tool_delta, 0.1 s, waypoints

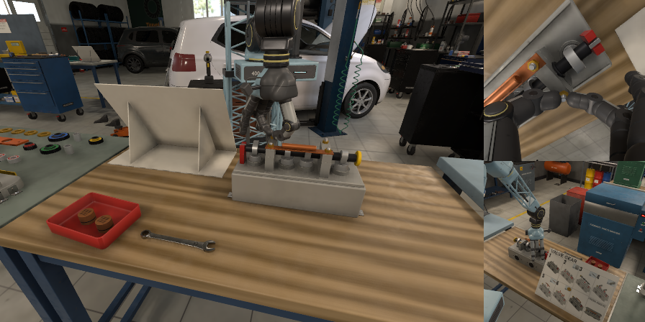R 84 237 588, 2 100 0, -58 1 82, 6, tips 0 -16 157, 30 96 175, 0 13 159, -30 96 176. Base. Camera 394, 0 47 88, 100 0 0

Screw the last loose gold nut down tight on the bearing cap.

R500500502499500455505t500498500i500499500m500502500r500500500 B501500500
